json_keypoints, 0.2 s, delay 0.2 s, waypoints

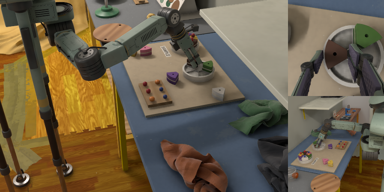R 753 -205 68, 46 8 -88, 16 -99 0, 50. Base. Camera 229 -1541 911, 18 79 -59, 97 -24 -3
{"arm": {"points": [697.4, -213.8, 174.4, 747.2, -170.2, 68.4, 758.4, -239.0, 68.3]}, "base": [0.0, 0.0, 0.000]}

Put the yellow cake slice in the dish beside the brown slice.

{"arm": {"points": [697.5, -213.4, 179.0, 747.5, -170.1, 73.0, 758.1, -239.0, 72.8]}, "base": [0.1, 0.2, 0.000]}
